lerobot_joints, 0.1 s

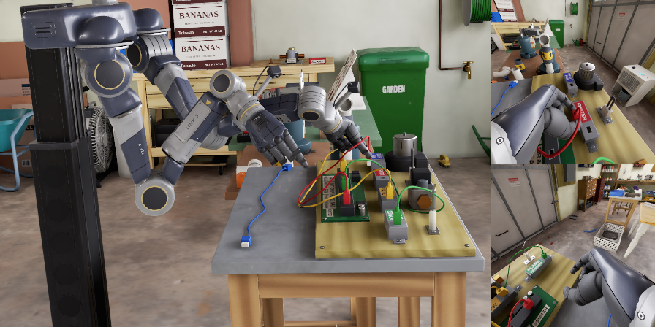R joints -24 20 11 119 -40 -97 80, 501 -225 174, 58 14 -80, 24 -97 0, 17, tips 15 24 125, 15 70 126, 6 43 74, -10 40 66, -22 39 60. L joints -40 53 24 51 -68 -84 122, 665 77 114, 62 2 -79, 2 -100 -1, 7, tips 15 -33 124, 16 -63 125, 6 -45 62, -10 -43 56, -22 -42 51. Torso joints 604. Base. Camera 549 -1758 556, -11 96 -24, 99 10 -5
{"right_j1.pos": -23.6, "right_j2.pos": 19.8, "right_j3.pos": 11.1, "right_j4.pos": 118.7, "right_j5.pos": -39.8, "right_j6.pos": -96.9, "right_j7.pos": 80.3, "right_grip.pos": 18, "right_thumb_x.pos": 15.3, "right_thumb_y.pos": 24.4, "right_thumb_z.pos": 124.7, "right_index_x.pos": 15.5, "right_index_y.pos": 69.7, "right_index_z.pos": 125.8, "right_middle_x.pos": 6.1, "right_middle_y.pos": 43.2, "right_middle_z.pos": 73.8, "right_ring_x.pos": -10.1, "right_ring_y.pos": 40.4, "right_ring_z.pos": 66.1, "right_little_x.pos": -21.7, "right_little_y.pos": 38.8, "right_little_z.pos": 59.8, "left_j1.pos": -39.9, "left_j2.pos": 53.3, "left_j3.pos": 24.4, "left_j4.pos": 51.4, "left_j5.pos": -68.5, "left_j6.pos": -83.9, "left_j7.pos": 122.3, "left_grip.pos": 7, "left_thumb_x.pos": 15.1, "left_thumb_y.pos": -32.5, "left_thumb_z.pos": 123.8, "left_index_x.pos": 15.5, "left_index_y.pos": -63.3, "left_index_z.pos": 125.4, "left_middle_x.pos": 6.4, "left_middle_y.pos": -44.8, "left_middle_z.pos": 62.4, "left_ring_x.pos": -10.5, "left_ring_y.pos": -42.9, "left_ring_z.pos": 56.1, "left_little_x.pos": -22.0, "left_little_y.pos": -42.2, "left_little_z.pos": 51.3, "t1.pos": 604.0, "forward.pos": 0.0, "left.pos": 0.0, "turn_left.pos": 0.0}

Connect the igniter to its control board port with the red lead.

{"right_j1.pos": -23.0, "right_j2.pos": 19.1, "right_j3.pos": 11.5, "right_j4.pos": 119.9, "right_j5.pos": -38.9, "right_j6.pos": -96.8, "right_j7.pos": 79.4, "right_grip.pos": 18, "right_thumb_x.pos": 15.4, "right_thumb_y.pos": 24.5, "right_thumb_z.pos": 124.7, "right_index_x.pos": 15.4, "right_index_y.pos": 69.3, "right_index_z.pos": 125.8, "right_middle_x.pos": 6.0, "right_middle_y.pos": 43.3, "right_middle_z.pos": 74.0, "right_ring_x.pos": -10.2, "right_ring_y.pos": 40.2, "right_ring_z.pos": 65.3, "right_little_x.pos": -21.4, "right_little_y.pos": 38.8, "right_little_z.pos": 59.8, "left_j1.pos": -39.6, "left_j2.pos": 54.1, "left_j3.pos": 24.4, "left_j4.pos": 48.8, "left_j5.pos": -68.5, "left_j6.pos": -83.7, "left_j7.pos": 124.0, "left_grip.pos": 0, "left_thumb_x.pos": 16.2, "left_thumb_y.pos": -39.1, "left_thumb_z.pos": 122.0, "left_index_x.pos": 16.3, "left_index_y.pos": -56.2, "left_index_z.pos": 123.0, "left_middle_x.pos": 6.4, "left_middle_y.pos": -44.9, "left_middle_z.pos": 62.4, "left_ring_x.pos": -10.7, "left_ring_y.pos": -43.2, "left_ring_z.pos": 55.9, "left_little_x.pos": -21.6, "left_little_y.pos": -42.1, "left_little_z.pos": 51.3, "t1.pos": 604.0, "forward.pos": 0.0, "left.pos": 0.0, "turn_left.pos": 0.0}
